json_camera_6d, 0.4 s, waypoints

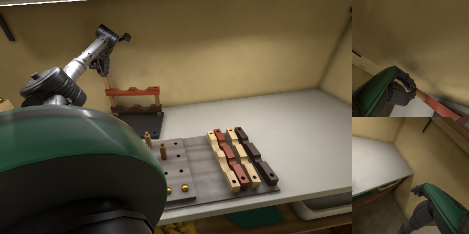R 419 87 158, 6 82 57, 82 -36 44, 96, tips 15 -12 123, 21 106 124, 4 106 125, -13 107 122, -28 104 102. L -337 -204 786, -9 74 67, 78 47 -41, 3, tips 15 -38 124, 24 -55 126, 6 -56 125, -10 -41 63, -21 -39 57. Base. Head 56 33. Camera 520, -6 -82 -57
{"right": {"position": [0.419, 0.087, 0.158], "rotation": [-0.566, -0.446, 0.693, 0.822, -0.365, 0.437], "gripper": 0.096, "thumb": [0.015, -0.012, 0.123], "index": [0.021, 0.106, 0.124], "middle": [0.004, 0.106, 0.125], "ring": [-0.013, 0.107, 0.122], "little": [-0.028, 0.104, 0.102]}, "left": {"position": [-0.337, -0.204, 0.786], "rotation": [0.614, -0.484, 0.623, 0.783, 0.468, -0.409], "gripper": 0.003, "thumb": [0.015, -0.038, 0.124], "index": [0.024, -0.055, 0.126], "middle": [0.006, -0.056, 0.125], "ring": [-0.010, -0.041, 0.063], "little": [-0.021, -0.039, 0.057]}, "base": [0.000, 0.000, 0.000], "head": [0.969, 0.570]}

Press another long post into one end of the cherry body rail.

{"right": {"position": [0.421, 0.091, 0.155], "rotation": [-0.566, -0.450, 0.690, 0.822, -0.365, 0.437], "gripper": 0.096, "thumb": [0.015, -0.012, 0.123], "index": [0.021, 0.106, 0.124], "middle": [0.004, 0.106, 0.125], "ring": [-0.013, 0.107, 0.122], "little": [-0.028, 0.104, 0.102]}, "left": {"position": [-0.343, -0.186, 0.800], "rotation": [0.613, -0.482, 0.627, 0.785, 0.465, -0.410], "gripper": 0.000, "thumb": [0.016, -0.042, 0.123], "index": [0.023, -0.050, 0.124], "middle": [0.006, -0.053, 0.124], "ring": [-0.010, -0.042, 0.060], "little": [-0.021, -0.041, 0.054]}, "base": [0.000, 0.000, 0.000], "head": [0.968, 0.570]}
